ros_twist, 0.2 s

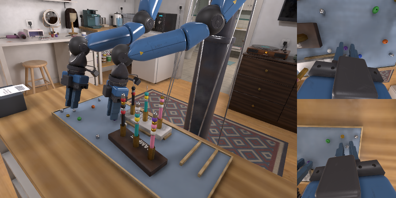R 591 -259 46, 29 6 -96, 20 -98 0, 19. L 517 -104 37, 17 -6 -98, -32 -95 0, 22. Base. Camera 892 354 404, -71 -55 -45, -64 77 7

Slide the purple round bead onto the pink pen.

right_twist: {linear: {x: 0.000, y: 0.000, z: 0.000}, angular: {x: 0.00, y: 0.00, z: 0.00}}
right_gripper: {position: 0.019}
left_twist: {linear: {x: 0.001, y: -0.001, z: -0.047}, angular: {x: 0.00, y: 0.00, z: 0.00}}
left_gripper: {position: 0.022}
cmd_vel: {linear: {x: 0.000, y: 0.000}, angular: {z: 0.00}}
